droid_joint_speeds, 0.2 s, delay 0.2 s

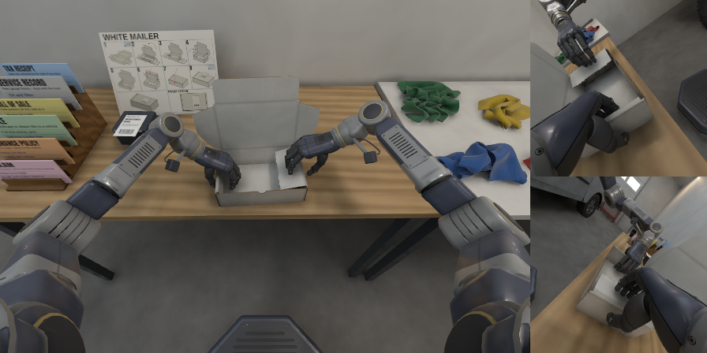R joints 36 63 -69 61 107 -80 -78, 538 -106 859, -2 26 -97, -6 96 26, 43, tips 15 18 124, 21 78 126, 4 74 125, -12 75 121, -27 78 109. L joints 34 61 -71 60 94 -81 -68, 527 127 800, -12 -4 -99, -4 100 -3, 29, tips 15 -25 124, 21 -68 125, 4 -69 125, -13 -69 121, -28 -71 109. Torso joints 522. Base. Head 0 52. Camera 110 0 1376, 62 0 -79, 0 -100 0

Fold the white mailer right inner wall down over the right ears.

[-0.14, 0.14, -0.11, 0.03, -0.22, 0.06, 0.23, 0.51, 0.000, -0.006, -0.003, 0.000, 0.000, 0.000, 0.000, 0.008, 0.001, 0.000, 0.007, 0.000, 0.000, 0.006, 0.000, 0.00, 0.00, 0.00, 0.00, 0.00, 0.00, 0.00, 0.74, 0.000, 0.000, 0.000, 0.000, 0.000, 0.000, 0.000, 0.000, 0.000, 0.000, 0.000, 0.000, 0.000, 0.000, 0.000, 0.000, 0.000, 0.000, 0.00, 0.00, 0.00]
